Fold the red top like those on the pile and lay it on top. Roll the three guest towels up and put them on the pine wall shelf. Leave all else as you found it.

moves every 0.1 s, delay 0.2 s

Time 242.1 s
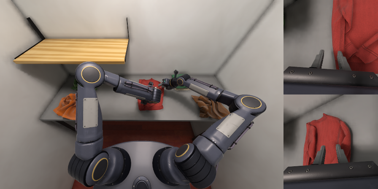C552 R542647388455576546588547509028e614585300 L494644355466581548590543491037e448556317 E500552

R517498481497499490500 L501499512501501491500
R514499481497499491500 L503499513501501492500
R511500479498499492500 L505500515501501493500
R511500478499500492500 L507501517501501494500
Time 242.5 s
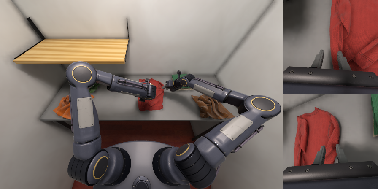C552 R550647379465584543594534508028e615578294 L495644361478584549595530491037e442556317 E500552

R510500477500500493500 L510501518501502494500e496510507
R510500475500500493500 L511500520501501494500
R509501474500500493500e499484484 L512501521500501493500
R508500474500500493500 L514501521500501493500
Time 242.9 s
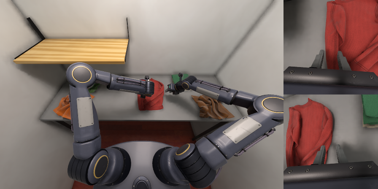C552 R554647370474587542597525508028e615570288 L500644369486585550597522490037e440559319 E500552

R508501474500500493500 L515501522501501493500
R508500475500500493500 L516501521501501494500
R507500476499500493500 L516501521501502494500
R506501478499499493500 L517501520501502494500
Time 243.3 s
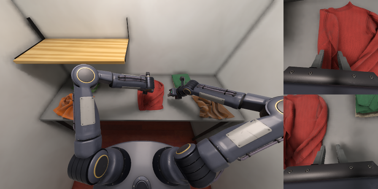C552 R558647360483589543599515508028e613562281 L506645378495586551598513488037e441564322 E500552

R505501480500499493500e494488492 L517501519501501494500
R504501483500500493500e494489494 L517501517501501493500
R503500486500500492500e493491498 L517501516501501493500
R502501490500500493500e493493502 L516501514501501494500
